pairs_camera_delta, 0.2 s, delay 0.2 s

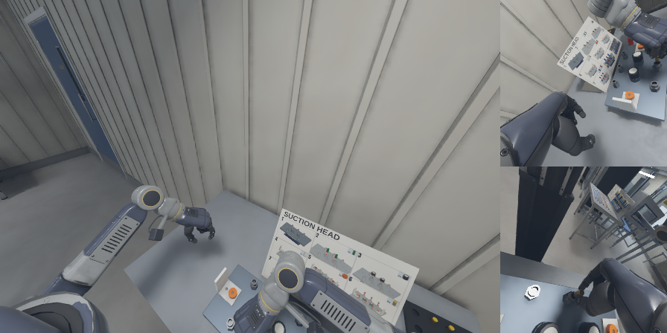R 9 459 434, 0 85 53, -82 31 -49, 1, tips 15 34 124, 16 56 126, 7 45 63, -10 42 56, -22 42 51. L -166 250 581, 0 84 54, -96 14 -22, 22, tips 15 -21 124, 15 -73 125, 6 -43 74, -10 -40 66, -21 -39 60. Base. Camera 765, 0 -84 -54

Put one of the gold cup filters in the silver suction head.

R: position x=+1 y=+2 z=+2 grip=-1 thumb thumb_x=+2 thumb_y=+12 thumb_z=-4 index index_x=+2 index_y=-13 index_z=-5 middle middle_x=+0 middle_y=+0 middle_z=+0 ring ring_x=+0 ring_y=+0 ring_z=+0 little little_x=+1 little_y=-1 little_z=+1 | L: position x=+0 y=+0 z=+0 rotation rx=+0.1 ry=+0.0 rz=+0.0 grip=-1 thumb thumb_x=+0 thumb_y=+0 thumb_z=+0 index index_x=+0 index_y=+0 index_z=+0 middle middle_x=+0 middle_y=+0 middle_z=+0 ring ring_x=+0 ring_y=+0 ring_z=+0 little little_x=+0 little_y=+0 little_z=+0 | base forward=+0 left=+0 turn_left=+0.0
